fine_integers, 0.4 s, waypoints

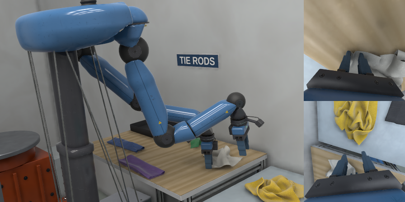R 454 -416 983, 17 0 -98, -89 -42 -16, 44. L 426 -231 873, 2 1 -100, 80 60 2, 26. Base. Camera -683 -1331 1544, 58 79 -22, 79 -61 -9
45415,-41561,98317,-25612,16358,-2246,4402,42592,-23089,87326,13950,27977,273,2557,0,0,0

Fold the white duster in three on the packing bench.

45451,-41584,98289,-25612,16357,-2239,4402,42862,-22853,87202,13990,28018,270,1749,14,1,1
